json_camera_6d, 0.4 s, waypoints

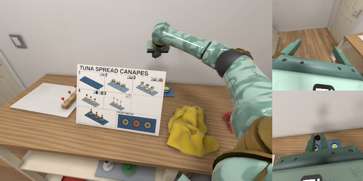R 114 -208 738, 3 17 99, 100 1 -3, 17. L -588 330 -82, -81 9 58, 49 -43 76, 110. Base. Head -38 38. Camera 535, 0 -79 -61
{"right": {"position": [0.114, -0.208, 0.738], "rotation": [0.015, -0.986, 0.165, 0.999, 0.010, -0.031], "gripper": 0.017}, "left": {"position": [-0.588, 0.330, -0.082], "rotation": [-0.320, -0.897, -0.304, 0.491, -0.432, 0.756], "gripper": 0.110}, "base": [0.000, 0.000, 0.000], "head": [-0.671, 0.660]}

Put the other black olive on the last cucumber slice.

{"right": {"position": [0.186, -0.129, 0.731], "rotation": [-0.064, -0.983, 0.170, 0.997, -0.056, 0.051], "gripper": 0.015}, "left": {"position": [-0.588, 0.330, -0.082], "rotation": [-0.320, -0.897, -0.305, 0.491, -0.432, 0.756], "gripper": 0.110}, "base": [0.000, 0.000, 0.000], "head": [-0.671, 0.660]}
